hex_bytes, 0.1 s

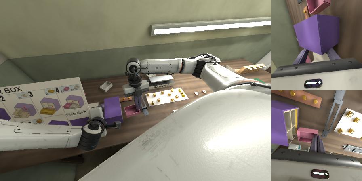R 16 486 277, 10 96 -25, 94 -1 35, 2. L -189 497 257, -17 70 70, 16 72 -68, 70. Base. Camera 552, 0 76 65, 100 0 0

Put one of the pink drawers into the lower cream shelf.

80B7E07FE800800800FFF80080080080080080074E800800800
